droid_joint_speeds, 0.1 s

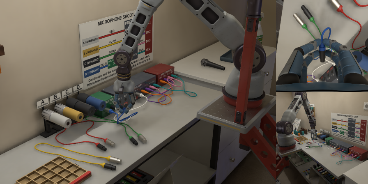R joints -28 42 112 0 25 -3, 647 238 122, 0 0 -100, 85 52 0, 1, tips 19 -8 146, 18 9 146, -18 15 147, -18 -14 147. Torso joints 549. Base. Camera -308 1359 866, 56 -72 -41, -79 -62 0

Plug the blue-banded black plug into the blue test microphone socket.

[0.00, 0.10, -0.28, 0.01, 0.16, -1.99, 1.00, 0.000, 0.000, 0.000, 0.000, 0.000, 0.000, 0.000, 0.000, 0.000, 0.000, 0.000, 0.000, 0.000, 0.000, 0.000, 0.00]
